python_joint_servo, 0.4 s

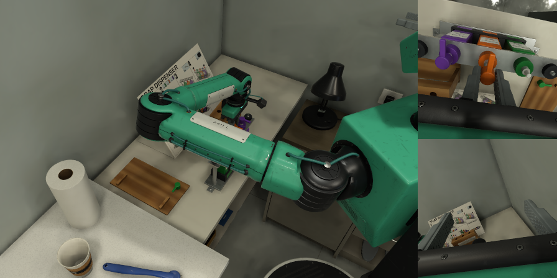R joints 58 110 -54 134 -25 0 -42, 499 -387 531, 89 46 -7, 43 -87 -22, 110. L joints 98 45 -112 110 -90 73 -80, 544 208 208, 0 0 -100, -59 81 0, 21. Torso joints 793. Base. Camera -261 656 1136, 62 -27 -74, -39 -92 1
right.servo_j([1.009, 1.921, -0.950, 2.340, -0.428, 0.005, -0.733])
right.gripper.move(0.110)
left.servo_j([1.707, 0.779, -1.950, 1.911, -1.578, 1.267, -1.398])
left.gripper.move(0.021)
torso.move(0.793)
base.move(0.000, 0.000, 0.000)

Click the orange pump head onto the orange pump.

left.servo_j([1.695, 0.777, -1.954, 1.908, -1.590, 1.258, -1.405])
left.gripper.move(0.000)
